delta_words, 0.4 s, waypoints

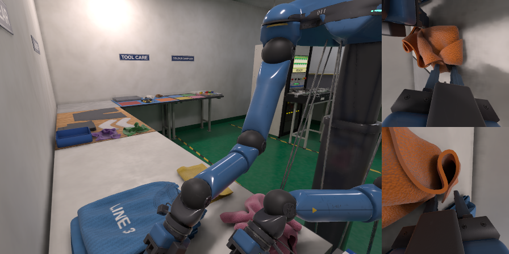R -107 462 316, -53 74 -41, -59 -67 -45, 42. L 68 468 308, -65 67 -37, 58 74 34, 30. Base. Camera 1278, 0 29 96, 100 1 0

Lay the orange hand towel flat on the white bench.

R left 7 down 3 near 12 close 3 L left 14 down 2 near 9 tipaway 0 B500500500
